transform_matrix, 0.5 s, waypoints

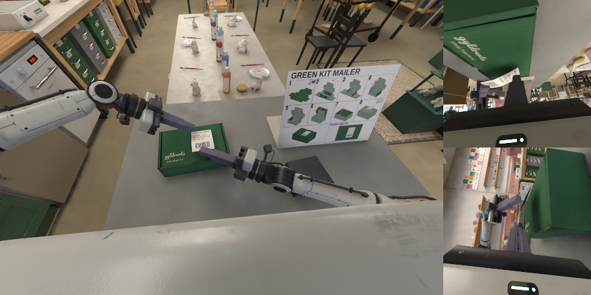R 402 30 127, 47 88 -2, -5 0 -100, 0. L 504 74 134, 6 -76 -64, 100 8 0, 0. Base. Head -5 57. Camera 140 -6 548, 54 -5 -84, -9 -100 0
right matrix: 0.883 -0.052 0.466 0.402 -0.466 0.000 0.885 0.030 -0.046 -0.999 -0.024 0.127; gripper: 0.000
left matrix: -0.055 0.996 0.063 0.504 0.641 0.084 -0.763 0.074 -0.766 -0.001 -0.643 0.134; gripper: 0.000
base: 0.000 0.000 0.000
head: -0.089 0.996

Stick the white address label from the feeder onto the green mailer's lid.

right matrix: 0.881 -0.055 0.469 0.410 -0.470 -0.003 0.883 0.046 -0.047 -0.998 -0.029 0.106
left matrix: -0.056 0.996 0.063 0.504 0.639 0.084 -0.764 0.062 -0.767 -0.002 -0.642 0.125
